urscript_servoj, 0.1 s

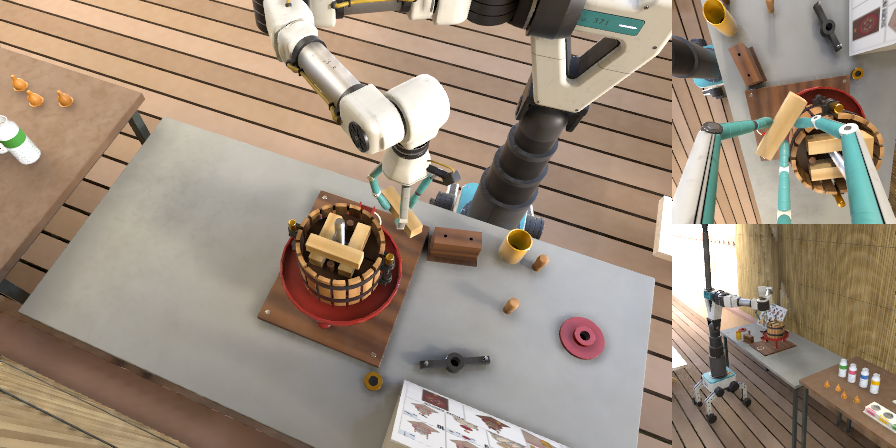R joints 95 70 -86 121 -87 94 -87, 396 -261 265, 1 0 -100, 74 -67 0, 35, tips 0 -26 199, 20 11 199, -20 12 199. Torso joints 350. Base. Camera 885 -205 1091, -45 -17 -88, -32 95 -2
servoj([1.6535, 1.2225, -1.5095, 2.1048, -1.5141, 1.6453, -1.5259])
rq_move(204)
set_thumb([0.000, -0.026, 0.199])
set_index([0.020, 0.011, 0.199])
set_middle([-0.020, 0.012, 0.199])
set_torso([0.350])
set_base([0.000, 0.000, 0.0000])

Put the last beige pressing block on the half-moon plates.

servoj([1.6704, 1.2972, -1.4710, 1.9970, -1.4950, 1.7088, -2.1328])
rq_move(226)
set_thumb([0.000, -0.022, 0.198])
set_index([0.018, 0.009, 0.198])
set_middle([-0.019, 0.010, 0.198])
set_base([0.000, 0.000, 0.0003])
